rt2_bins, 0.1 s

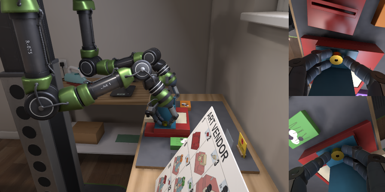R 455 -78 80, 9 20 -98, -92 40 0, 20, tips 0 -19 145, 12 17 146, -12 19 146. L 459 96 79, 0 -23 -97, 100 2 -1, 20, tips 0 19 144, 12 -17 145, -12 -17 146. Base. Camera 479 -817 506, -13 91 -39, 99 12 -5

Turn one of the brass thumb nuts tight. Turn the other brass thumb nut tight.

0 128 128 128 128 129 163 205 128 128 128 128 128 128 128 128 128 127 128 128 127 128 162 211 128 128 128 128 128 128 128 128 128 128 128 128
